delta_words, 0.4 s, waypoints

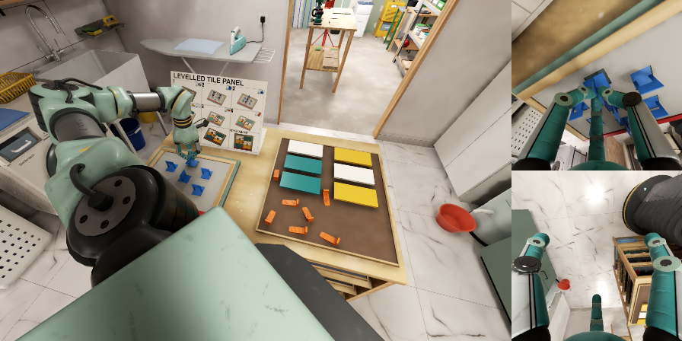R 554 374 -231, 0 100 0, -65 0 76, 142, tips 0 -82 147, 71 41 147, -71 41 147. L -262 573 559, -8 100 -6, 97 6 -25, 1, tips 0 9 147, 7 -4 146, -7 -4 146. Base. Head 50 50. Camera 642, 0 77 64, 100 0 0

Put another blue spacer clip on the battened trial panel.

R right 0 tipaway 0 L down 7 near 1 tipnear 1 ccw 1 tipright 2 close 1t501488494i495509495m505509495 B500500500 E499500
